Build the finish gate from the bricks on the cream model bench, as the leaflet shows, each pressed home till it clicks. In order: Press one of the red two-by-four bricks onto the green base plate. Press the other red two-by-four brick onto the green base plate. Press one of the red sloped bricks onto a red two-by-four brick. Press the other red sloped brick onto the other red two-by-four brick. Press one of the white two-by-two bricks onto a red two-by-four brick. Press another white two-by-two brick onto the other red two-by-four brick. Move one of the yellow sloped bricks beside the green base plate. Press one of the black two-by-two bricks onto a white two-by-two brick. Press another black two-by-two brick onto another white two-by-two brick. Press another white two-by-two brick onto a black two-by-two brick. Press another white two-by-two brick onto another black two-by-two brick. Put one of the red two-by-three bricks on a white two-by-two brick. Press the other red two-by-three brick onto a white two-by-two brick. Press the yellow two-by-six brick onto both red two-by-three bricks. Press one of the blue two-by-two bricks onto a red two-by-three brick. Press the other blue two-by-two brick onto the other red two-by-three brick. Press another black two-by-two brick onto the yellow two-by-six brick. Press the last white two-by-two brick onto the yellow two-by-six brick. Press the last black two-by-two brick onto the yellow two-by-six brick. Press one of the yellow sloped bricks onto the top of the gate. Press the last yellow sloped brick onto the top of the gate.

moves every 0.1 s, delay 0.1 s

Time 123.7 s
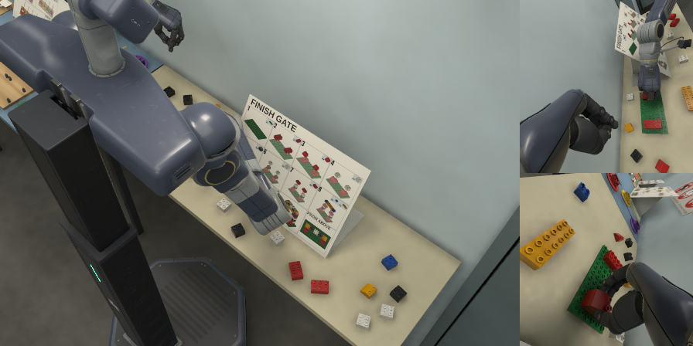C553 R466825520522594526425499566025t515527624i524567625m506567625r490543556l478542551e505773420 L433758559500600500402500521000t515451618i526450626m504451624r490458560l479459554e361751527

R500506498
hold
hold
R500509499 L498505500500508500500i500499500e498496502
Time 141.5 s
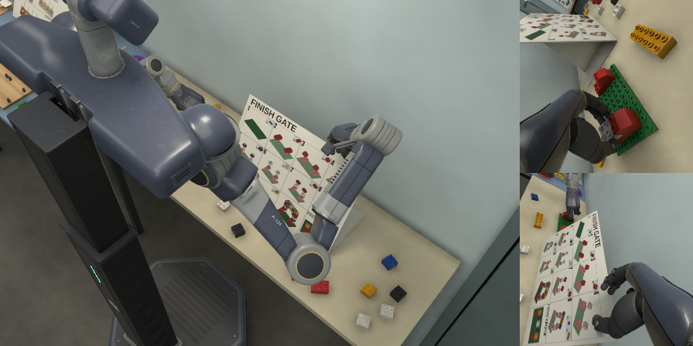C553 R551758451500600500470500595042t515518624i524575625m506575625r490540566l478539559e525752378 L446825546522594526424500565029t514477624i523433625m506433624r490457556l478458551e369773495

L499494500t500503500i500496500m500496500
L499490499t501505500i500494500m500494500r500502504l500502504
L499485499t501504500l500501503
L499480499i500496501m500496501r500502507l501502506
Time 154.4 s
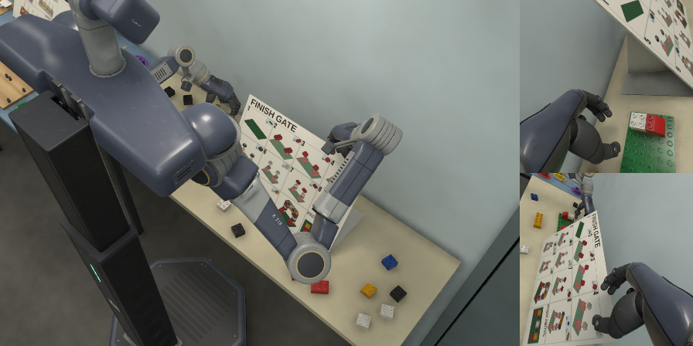C553 R551758451500600500470500595042t515518624i524575625m506575625r490540566l478539559e525752378 L469812540501599486400501502042t515482625i524425626m506424625r490460566l478461559e386776501

L493499510497482499500
L492499510497482499500
L492499508497482499500
L491499507498482499500
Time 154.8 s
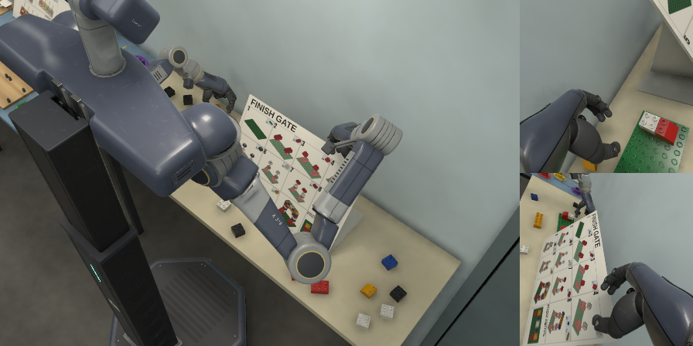C553 R551758451500600500470500595042t515518624i524575625m506575625r490540566l478539559e525752378 L466812545508598481405502470042t515482625i524425626m506424625r490460566l478461559e389779491

L491499506498482499500
L492500505497482499500
L493501506498481499500
L493502507498482499500
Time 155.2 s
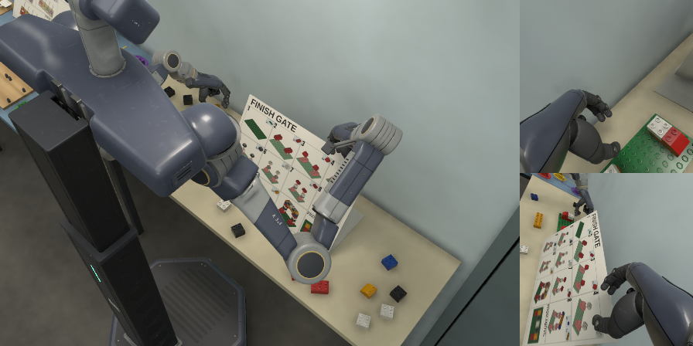C553 R551758451500600500470500595042t515518624i524575625m506575625r490540566l478539559e525752378 L463811547514597481415502448042t515482625i524425626m506424625r490460566l478461559e392780483

L493503508498482499500
L494503510498482499500
L495504511498482499500
L495506512498482498500
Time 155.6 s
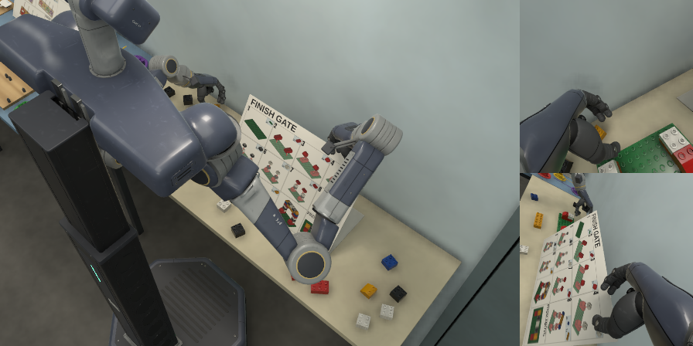C553 R551758451500600500470500595042t515518624i524575625m506575625r490540566l478539559e525752378 L461813552522596483436501423042t515482625i524425626m506424625r490460566l478461559e396780475

L496507514499481498500
L496508515499481498500
L497509516499482498500
L498509517499482498500
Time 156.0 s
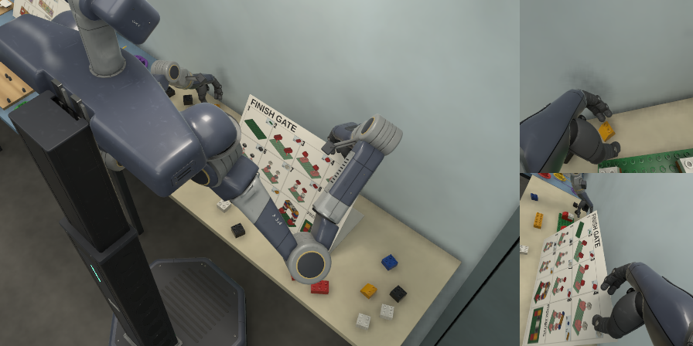C553 R551758451500600500470500595042t515518624i524575625m506575625r490540566l478539559e525752378 L460816558528595487457500410042t515482625i524425626m506424625r490460566l478461559e397780473

L499509518499483498500
L499509516499485498500
L499505510500491499500
hold
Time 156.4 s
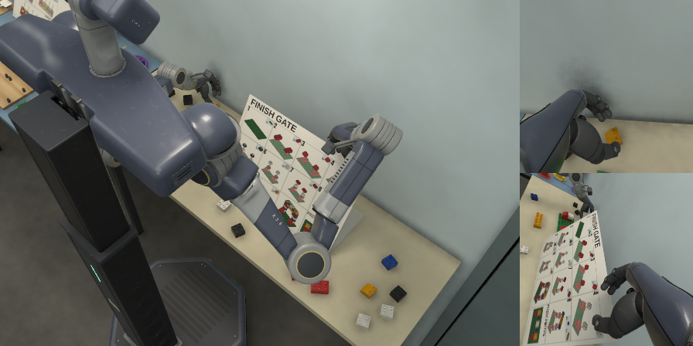C553 R551758451500600500470500595042t515518624i524575625m506575625r490540566l478539559e525752378 L460820566533594493480500402042t515482625i524425626m506424625r490460566l478461559e395780478

hold
hold
hold
L498500500500499500500
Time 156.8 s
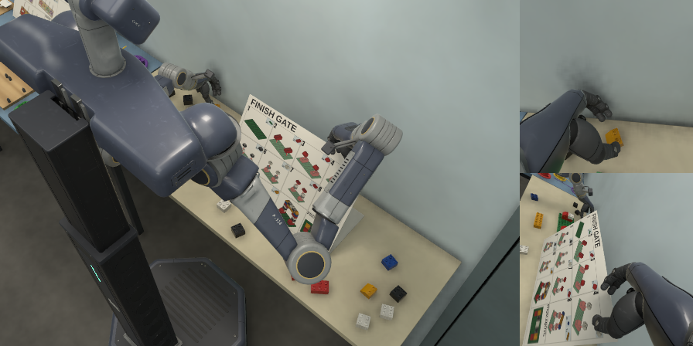C553 R551758451500600500470500595042t515518624i524575625m506575625r490540566l478539559e525752378 L460820566533594493480500402042t515482625i524425626m506424625r490460566l478461559e395780478

L498501499
hold
hold
hold
L499506499500502499500
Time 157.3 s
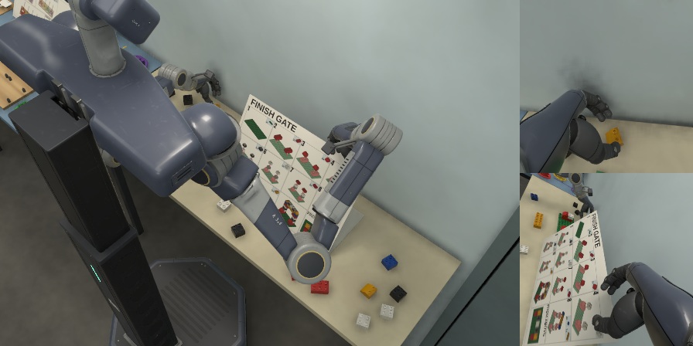C553 R551758451500600500470500595042t515518624i524575625m506575625r490540566l478539559e525752378 L460821566533594494481500402042t515482625i524425626m506424625r490460566l478461559e395780477

L499513499500504499500
L499518499
L499519499500501500500t500494500i500505500m500504500
L499516499t500493500m500505500
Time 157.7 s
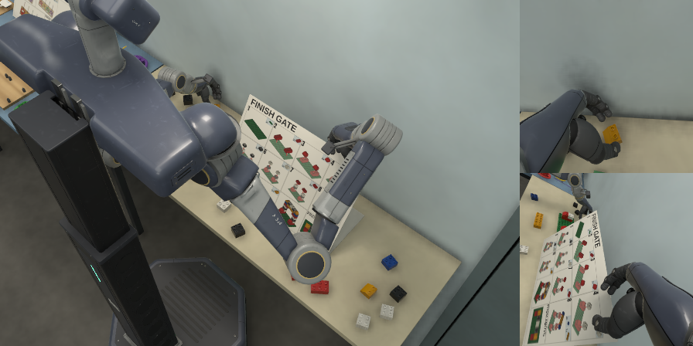C553 R551758451500600500470500595042t515518624i524575625m506575625r490540566l478539559e525752378 L460827565534594492477500403042t515482625i524425626m506424625r490460566l478461559e395780477

L499511500t500494500i500506500m500505500
L499505500t500494500i500506500m500505500
L499501500t500494500i500506500m500505500
Lt500499500i500501500m500502500
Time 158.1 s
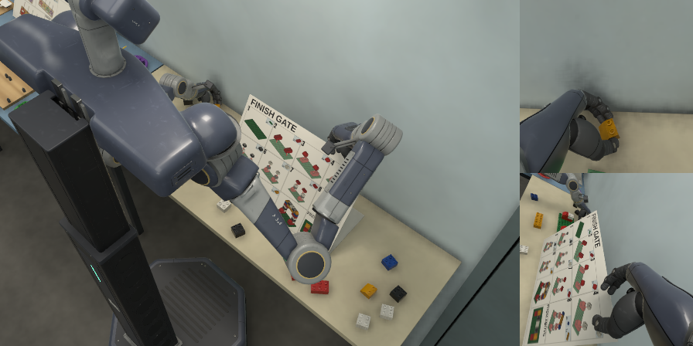C553 R551758451500600500470500595042t515518624i524575625m506575625r490540566l478539559e525752378 L460831566534594492477500403029t515475625i524431626m506431626r490460566l478461559e395780477

Lt501486496i499507498m500505498r500500499
L499498499t502474491i498512496m499511495r500500497l501500497
L499493499t504465486i498517494m499515493
L499486500t504467487r500500497
L498482500500501500500i498518494m500516494r500500497l501500498
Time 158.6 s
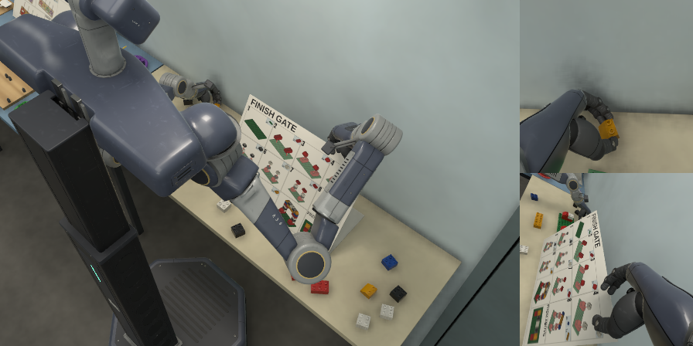C553 R551758451500600500470500595042t515518624i524575625m506575625r490540566l478539559e525752378 L460830565533594492477500403026t515473625i524432625m506432625r490460563l479461557e395780477

L493481496499507500500l500500498
L489480493499514500500r500500497l500500498
L487481491499517500500t504467487l500500498
L487483490499518501500r500499497l500499498
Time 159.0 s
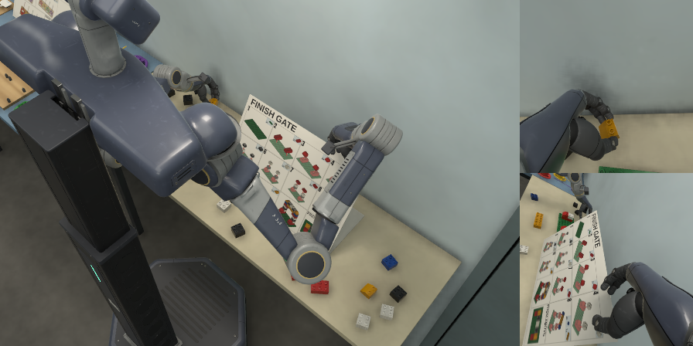C553 R551758451500600500470500595042t515518624i524575625m506575625r490540566l478539559e525752378 L457820563532594487464499407025t515473625i524433625m507432625r490460560l479461554e396780476

L487485491499519501500
L488487491499519500500
L488490491500518500500r499499499l500499499e490500512
L490492490500518501500e487499514
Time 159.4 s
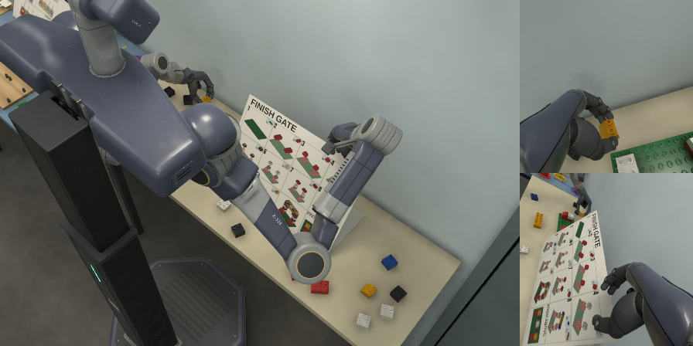C553 R551758451500600500470500595042t515518624i524575625m506575625r490540566l478539559e525752378 L452814559526594478439498421025t515473625i524433625m507432625r490459557l479460552e394780480

L490495490499519502500e487498516
L492497490499519501500r500499499l500499499e488498517
L492499491499518500500
L493500490499518500500
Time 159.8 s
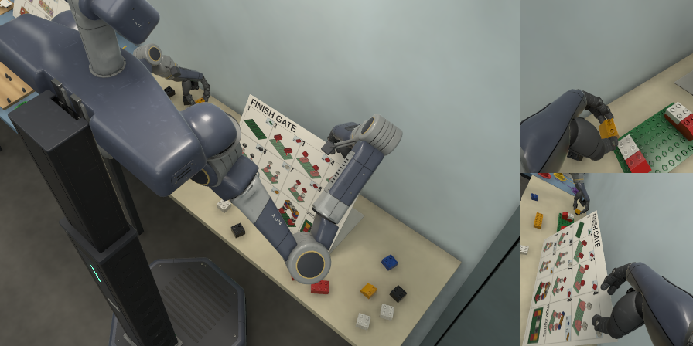C553 R551758451500600500470500595042t515518624i524575625m506575625r490540566l478539559e525752378 L448812555518594472421497438025t515473625i524433625m507432625r490458557l478459551e390779485

L491500490500519500500
L488501491500519500500
L485500491500518499500
L483499491500518499500
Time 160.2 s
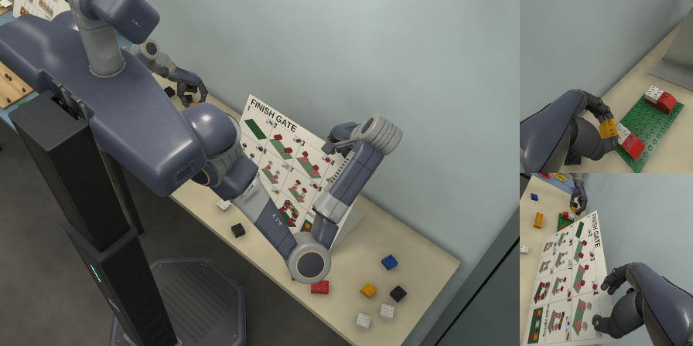C553 R551758451500600500470500595042t515518624i524575625m506575625r490540566l478539559e525752378 L443813550508594468406497467025t515473625i524433625m507432625r490458556l478458551e385778491

L480499492500518499500
L478500493499518499500
L477500494499518500500
L477500494500519500500
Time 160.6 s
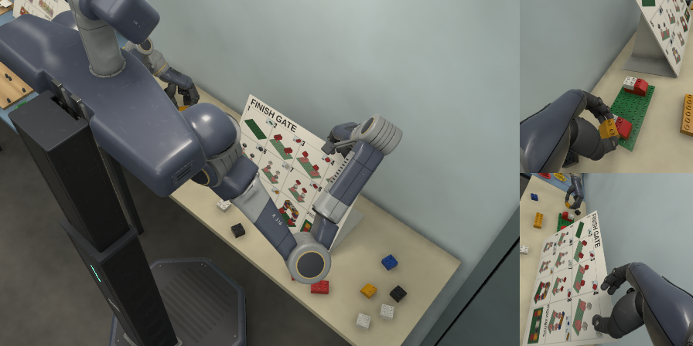C553 R551758451500600500470500595042t515518624i524575625m506575625r490540566l478539559e525752378 L434813546500594467400498494025t515473625i524433625m507432625r490458556l478458551e381776496

L477501494500519499500e487493513
L477503495499518499500
L477504495499518500500
L479506495500518500500
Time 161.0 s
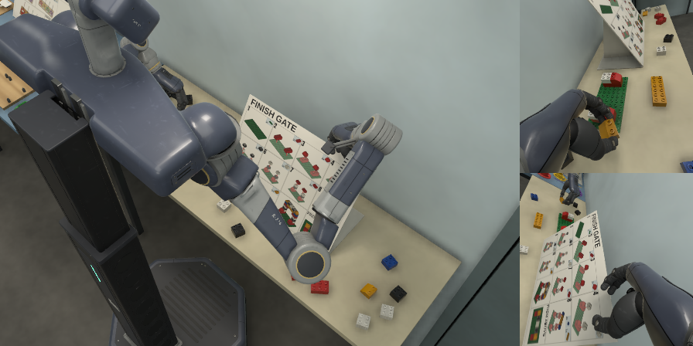C553 R551758451500600500470500595042t515518624i524575625m506575625r490540566l478539559e525752378 L425813544493594468402499519025t515473625i524433625m507432625r490458556l478458551e376774499

L481508497500518500500
L483510497499518500500
L486513497499519499500e492492515
L489516498500519499500e489489517
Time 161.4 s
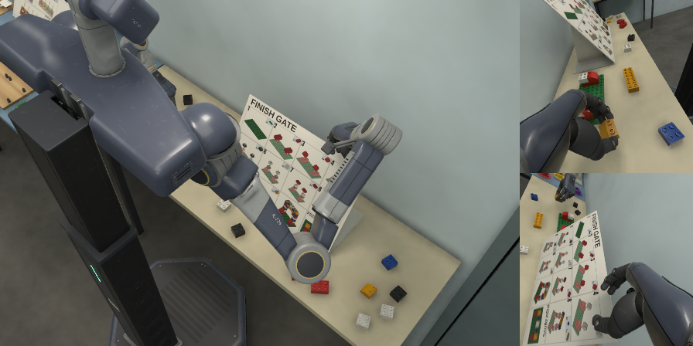C553 R551758451500600500470500595042t515518624i524575625m506575625r490540566l478539559e525752378 L416818543483594471413500549025t515473625i524433625m507432625r490458556l478458551e372771506

L492517498500516500500e493490517
L495516498500514500500t505467487m498516494r500499500
L498510499500508500500
L499503500500502500500
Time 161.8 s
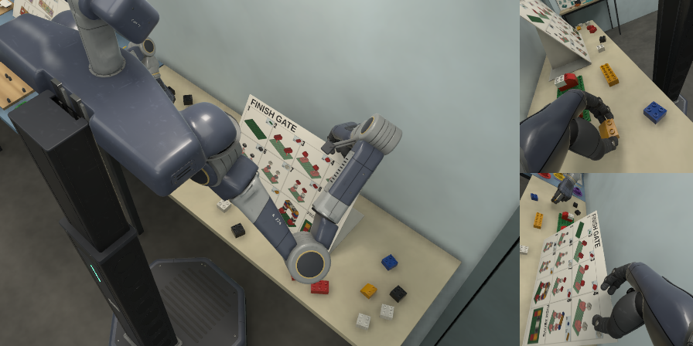C553 R550758452500600500470500595042t515518624i524575625m506575625r490540566l478539559e525752378 L413824542478594475426500567025t515473625i524433625m507432625r490457556l478458551e371768511

hold
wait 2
L500499499
hold
L500500499
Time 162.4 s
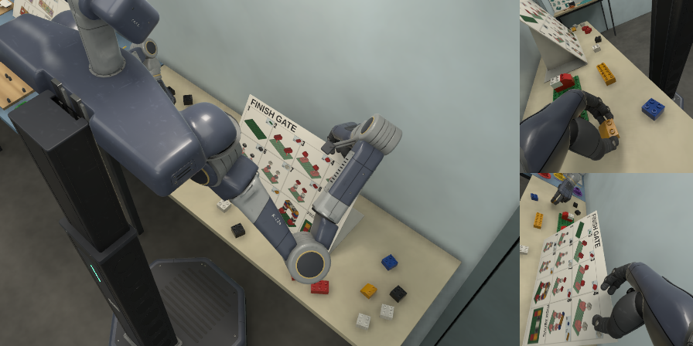C553 R551758452500600500470500595042t515518624i524575625m506575625r490540566l478539559e525752378 L413825542477594475427500568025t516473625i524432625m506432625r490457556l478458551e371768511

L500500499
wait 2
L499506500
L498513500
L498513500
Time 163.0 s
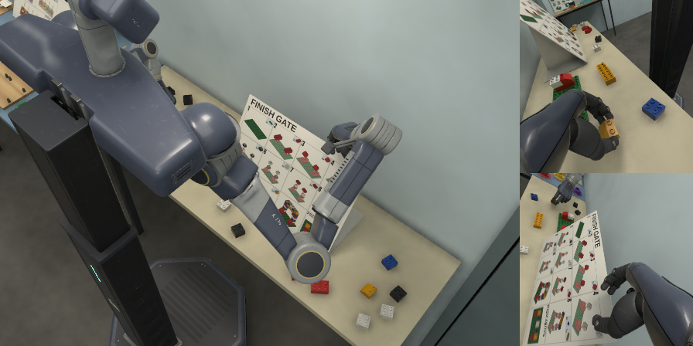C553 R550758451500600500470500595042t515518624i524575625m506575625r490540566l478539559e525752378 L413827542477594475427500568025t516473625i524432625m506432625r490457556l478458551e371768511

L499509499t502474491i498514496m500511496
L500505499t501491498i499505499m500504499
L500502499t500501500i500499500m500499500
Lt500502500i500498500m500498500
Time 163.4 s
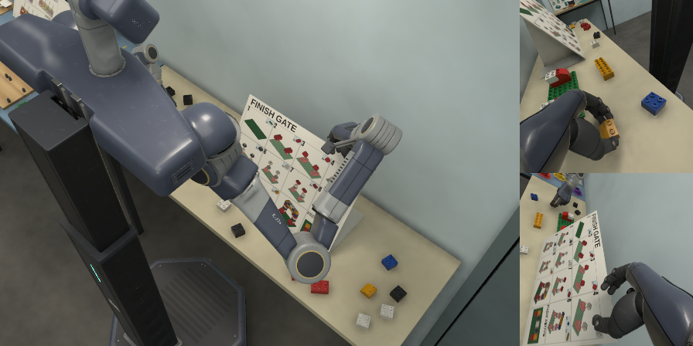C553 R551758452500600500470500595042t515518624i524575625m506575625r490540566l478539559e525752378 L413831542477594475427500568026t516473625i524432625m506432625r490457556l478458551e372768511

Lt500502500i500497500m500497500
Lt500503500i500496500m500496500
L499499500t500508500i500493500m500493500r500502503l501502502
L499496500t500507500i500496500m500496500r500501503l501503504
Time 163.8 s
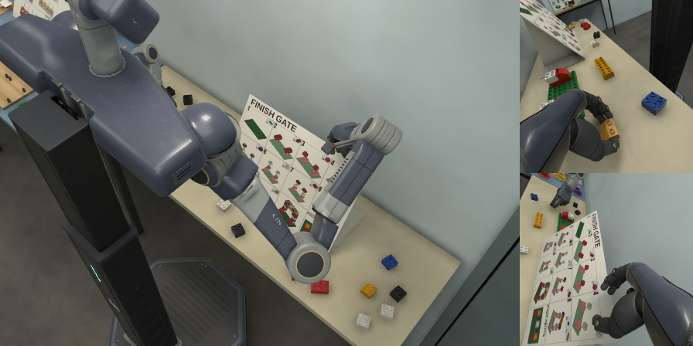C553 R550758451500600500470500595042t515518624i524575625m506575625r490540566l478539559e525752378 L413831542477594475427500568033t515477625i524429626m506428625r490457556l478458551e372768511

L499491499t500504500r500502506l500501504
L499485499l500501503
L500481501501501500500r500500502
L501482507503503498500r500500502l500500502
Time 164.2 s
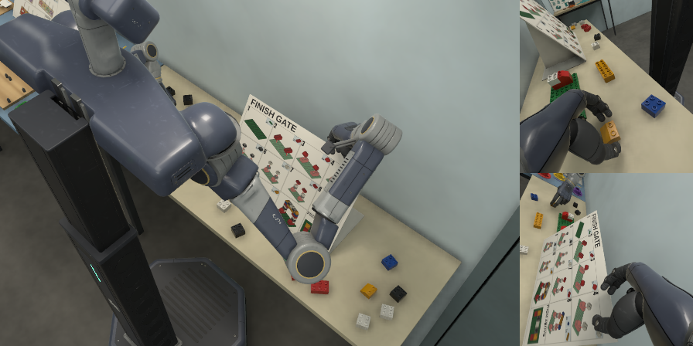C553 R550758452500600500470500595042t515518624i524575625m506575625r490540566l478539559e525752378 L413826542477594475427500568044t515483625i524424626m506424625r490459562l478461556e371768511

L502486515505505496500r500500502l501500502
L504487525507506494500
L505487533508507493500r500500502l500500502
L505490539508505492500l500500502
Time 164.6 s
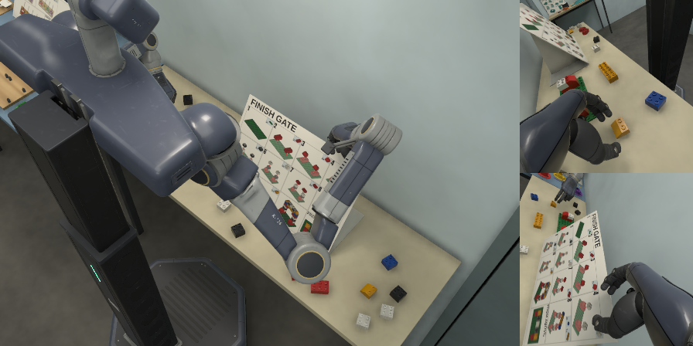C553 R551758451500600500470500595042t515518624i524575625m506575625r490540566l478539559e525752378 L414820552482597486433499574044t515483625i524424626m506424625r490459564l479461558e371764518

L504495543508503491500
L502499543508501490500
L501502542508499490500
L500504538508498491500
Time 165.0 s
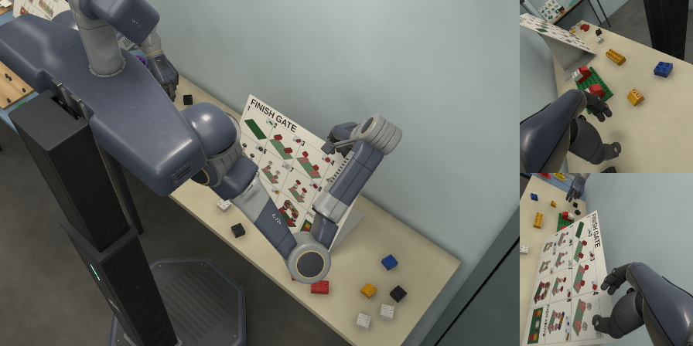C553 R551758452500600500470500595042t515518624i524575625m506575625r490540566l478539559e525752378 L416818571495600497435499576044t515483625i524424626m506424625r490459566l478461559e374757529

L500505532508498491500
L499505523508498490500
L498504515508498491500e496498500
L498502507505498494500e495499499
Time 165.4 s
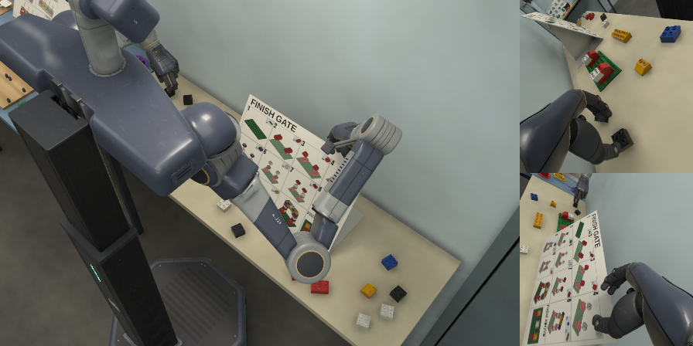C553 R551758452500600500470500595042t515518624i524575625m506575625r490540566l478539559e525752378 L417820585510599509433500574044t515483625i524424626m506424625r490459566l478461559e375755532

Le499500500
hold
hold
L500507499500499501500
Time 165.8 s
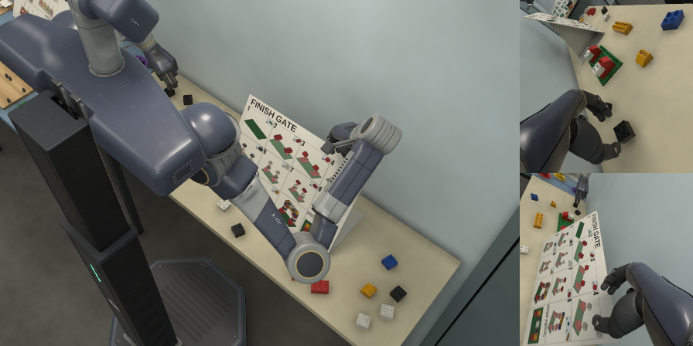C553 R550758451500600500470500595042t515518624i524575625m506575625r490540566l478539559e525752378 L417821586513598512432500573044t515483625i524424626m506424625r490459566l479461559e375755531

L500514499500498501500
L500518498
L500518499t500494500i500505500m500504500
L499515499i500506500m500505500
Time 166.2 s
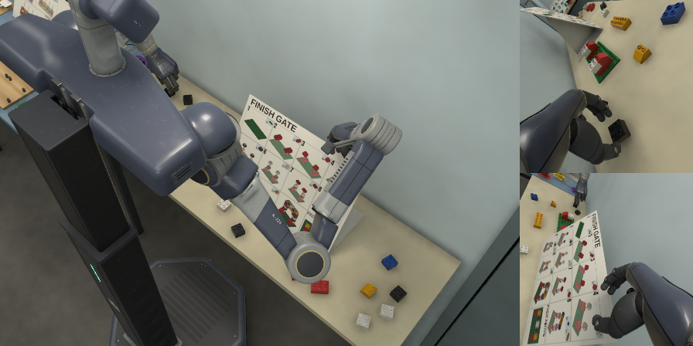C553 R550758452500600500470500595042t515518624i524575625m506575625r490540566l478539559e525752378 L417827586512599512431500572043t515483625i524425626m506424625r490459566l479461559e377755532

L499510499t500493500i500506500m500505500
L499505499t500494500i500506500m500505500
L500501499t500494500i500506500m500505500
Lt500499500i500501500m500505500
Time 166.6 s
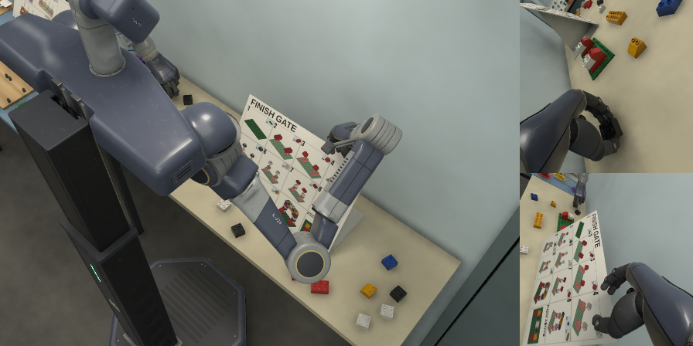C553 R550758452500600500470500595042t515518624i524575625m506575625r490540566l478539559e525752378 L417831586512599512431500572029t515476625i524432626m506431626r490459566l479461559e379755533

Lt500491498i499504499m500503499
L499497499t501478494i499510497m500508497r500500498l500500498
L499493499t503467488i498516495m500513494r500500497l501500497
L500487499t504466486i498517494m499515493
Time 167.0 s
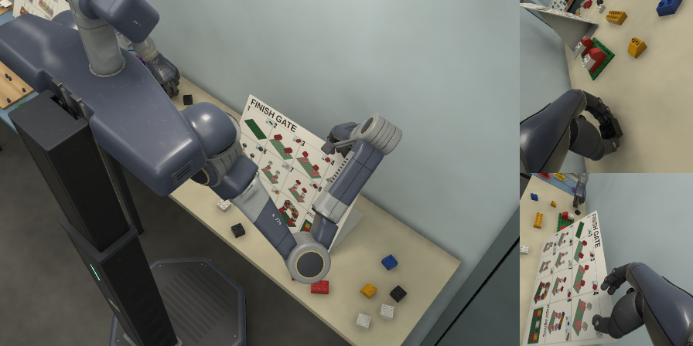C553 R550758452500600500470500595042t515518624i524575625m506575625r490540566l478539559e525752378 L417831586512599512431500572026t515474625i524433626m506432626r490459564l478461558e378756532

L501482498t504466486i497518494m499516493r500500497l501499497
L507482494r500500497
L514483488500500499500t504467487i498519494l500500498
L522482481r500500497l500500498
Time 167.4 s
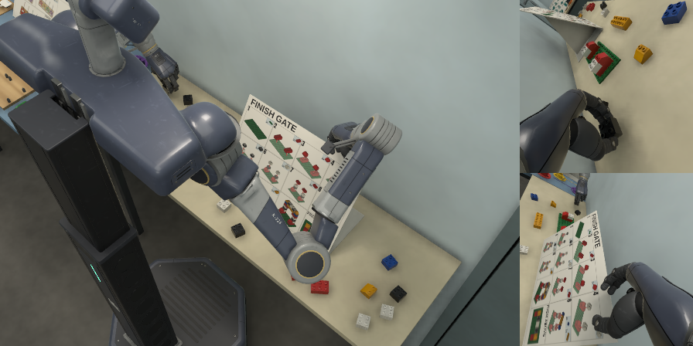C553 R550758452500600500470500595042t515518624i524575625m506575625r490540566l478539559e525752378 L419824584512599512431500572025t515473624i523433626m506432625r490459561l479460555e375758529

L528479476499499499500e496510487
L532477472r500499497l500499498e498510487
L533478469499500498500e501512486
L532482466498500498500
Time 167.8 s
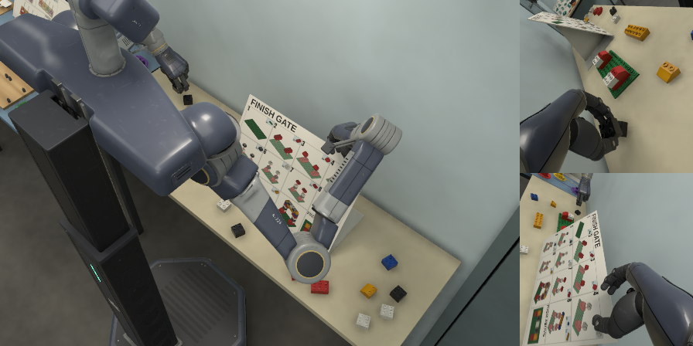C553 R550758452500600500470500595042t515518624i524575625m506575625r490540566l478539559e525752378 L432814573513598512430501571025t515473625i524433626m506432625r490459558l479460552e374763522

L530486463498499499500r499499499l500499499
L530493461
L529499460500498500500
L529504459e508514477
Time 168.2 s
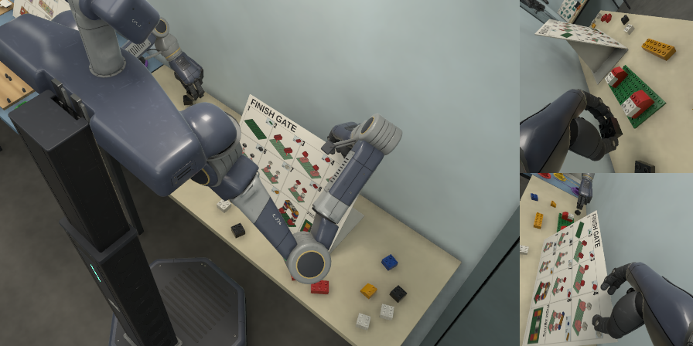C553 R551758452500600500470500595042t515518624i524575625m506575625r490540566l478539559e525752378 L446810557514598510429503571025t515473625i524433626m506432625r490458556l478458551e378770513

L529506460501498500500e509512477
L529508460e511512477
L529510461500499500500e512511478
L526510464500498500500e512509481
